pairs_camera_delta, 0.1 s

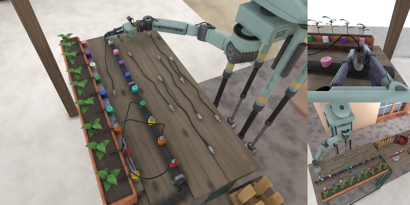R -250 -394 1301, -87 40 -28, -49 -69 53, 20. Base. Camera 841, 0 -63 -78

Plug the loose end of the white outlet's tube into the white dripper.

position x=+4 y=-2 z=+1 | base forward=+0 left=+0 turn_left=+0.0
